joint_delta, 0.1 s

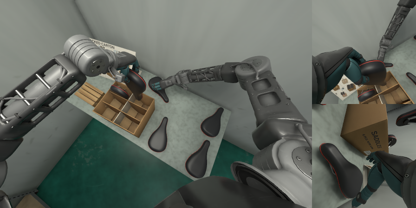R joints 71 49 -121 70 18 20 6, 600 -307 120, 61 -2 -79, 4 100 0, 96, tips 15 -27 115, 21 120 115, 4 121 116, -13 121 113. L joints 90 21 -83 96 79 -62 18, 518 -89 484, 0 0 -100, -52 85 0, 30, tips 12 -21 124, 25 -65 126, 6 -67 126, -10 -43 56. Torso joints 457. Base. Head -30 68. Camera 209 -29 896, 32 -19 -93, -50 -86 0

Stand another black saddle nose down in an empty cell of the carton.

R494495503490501504499500t500499500i500500500m500500499r500500500 L501500501499501499499485t504478494i497513496m500510496r500500500 B500500500 E499500
